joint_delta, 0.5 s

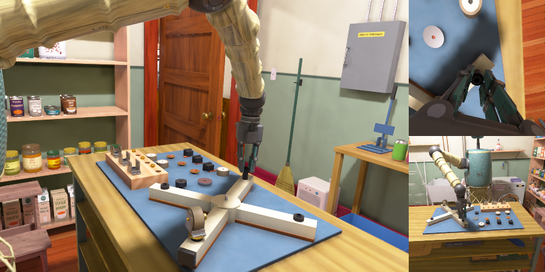R joints 113 25 39 82 -59 -56 -22, 865 -196 106, 0 0 -100, 86 -50 0, 23. Torso joints 743. Base. Camera 205 -921 449, 54 81 -25, 84 -54 5

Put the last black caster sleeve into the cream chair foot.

R495498498497500505499477 B500500500
